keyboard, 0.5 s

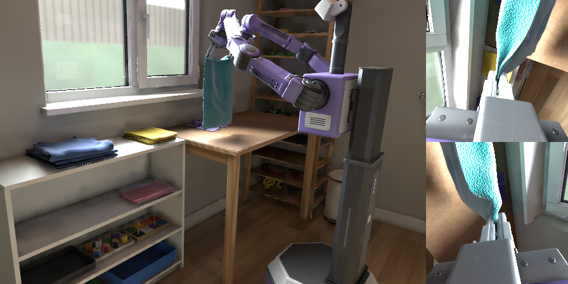R 105 28 1959, -42 85 33, -66 -53 53, 7. L -16 26 1805, -42 85 33, 67 53 -52, 7. Base. Camera 1243, 1 25 97, 100 -3 0

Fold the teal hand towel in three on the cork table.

R> d2 f27 s2 k1 l1 x1 L> d2 f28 s2 k1
